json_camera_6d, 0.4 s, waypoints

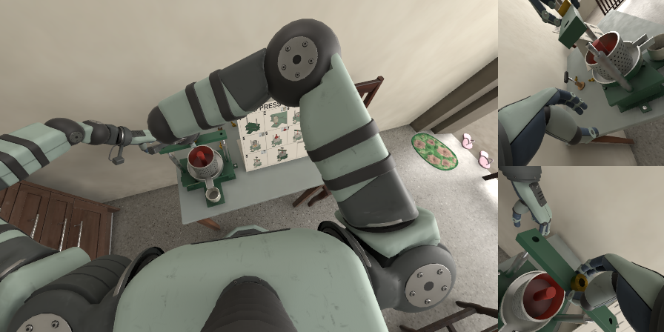R -188 -86 561, -1 43 90, -27 -87 42, 24, tips 13 20 104, 20 57 106, 5 57 105, -8 36 47. L -363 -67 660, -1 42 91, -78 56 -27, 35, tips 12 -15 105, 20 -63 105, 6 -63 105, -8 -34 56. Base. Head -8 64. Camera 738, 0 -43 -90
{"right": {"position": [-0.188, -0.086, 0.561], "rotation": [-0.963, 0.240, -0.121, -0.269, -0.869, 0.416], "gripper": 0.024, "thumb": [0.013, 0.020, 0.104], "index": [0.020, 0.057, 0.106], "middle": [0.005, 0.057, 0.105], "ring": [-0.008, 0.036, 0.047]}, "left": {"position": [-0.363, -0.067, 0.660], "rotation": [0.622, 0.711, -0.327, -0.783, 0.562, -0.268], "gripper": 0.035, "thumb": [0.012, -0.015, 0.105], "index": [0.020, -0.063, 0.105], "middle": [0.006, -0.063, 0.105], "ring": [-0.008, -0.034, 0.056]}, "base": [0.000, 0.000, 0.000], "head": [-0.140, 1.118]}

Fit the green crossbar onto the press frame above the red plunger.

{"right": {"position": [-0.187, -0.084, 0.562], "rotation": [-0.963, 0.239, -0.123, -0.269, -0.870, 0.413], "gripper": 0.010, "thumb": [0.016, 0.050, 0.093], "index": [0.018, 0.041, 0.100], "middle": [0.005, 0.043, 0.099], "ring": [-0.008, 0.036, 0.047]}, "left": {"position": [-0.363, -0.066, 0.659], "rotation": [0.622, 0.711, -0.326, -0.783, 0.562, -0.268], "gripper": 0.035, "thumb": [0.012, -0.016, 0.105], "index": [0.020, -0.063, 0.105], "middle": [0.006, -0.063, 0.105], "ring": [-0.008, -0.034, 0.056]}, "base": [0.000, 0.000, 0.000], "head": [-0.140, 1.117]}
